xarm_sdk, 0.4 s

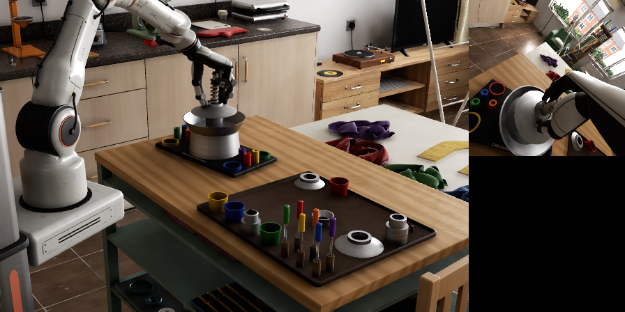R 774 36 1060, -1 -11 -99, 95 -30 3, 50, tips 22 31 176, 34 103 178, 9 103 177, -15 60 79, -31 59 72. Base. Camera -938 -1165 1703, 78 51 -37, 55 -84 0
arm.set_servo_cartesian([774.1, 36.4, 1060.1, 178.4, 6.3, 72.3])
arm.set_gripper_position(314)
arm.move_thumb(21.6, 31.0, 176.5)
arm.move_index(33.6, 102.7, 178.1)
arm.move_middle(8.9, 102.7, 177.5)
arm.move_ring(-14.5, 60.1, 79.5)
arm.move_little(-31.1, 59.1, 72.3)
base.move(0.0, 0.0, 0.0)

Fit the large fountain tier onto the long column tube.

arm.set_servo_cartesian([774.2, 36.5, 1046.9, 178.4, 6.1, 72.4])
arm.set_gripper_position(223)
arm.move_thumb(22.5, 47.8, 173.4)
arm.move_index(32.5, 94.1, 176.7)
arm.move_middle(8.8, 95.7, 175.7)
arm.move_ring(-14.8, 60.5, 79.1)
arm.move_little(-30.5, 59.0, 72.3)
base.move(-0.2, -0.1, 0.0)
